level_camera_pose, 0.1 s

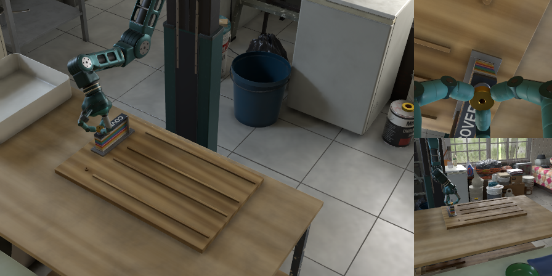R -334 1219 1500, 0 100 1, -70 0 72, 22, tips 0 -20 135, 16 9 136, -17 10 136. Base. Camera 1326, 2 64 77, 100 -3 0
R417805625500600501430500572022t500500500i500500500m500500500 B500500500

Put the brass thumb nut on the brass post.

R417805625501600500477500597007t500505498i494497497m506498498
